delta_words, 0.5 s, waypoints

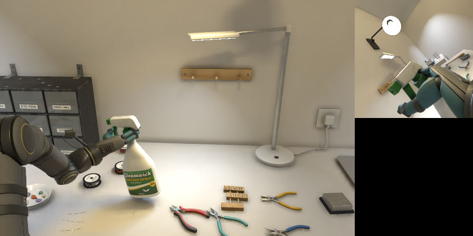R -169 432 885, 23 -8 97, 96 -16 -24, 66, tips 13 1 104, 15 87 104, 3 73 105. Camera 679, -1 41 91, 100 1 0

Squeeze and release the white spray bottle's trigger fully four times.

R up 1 tipaway 0 close 8t500504500i507492501m500500500
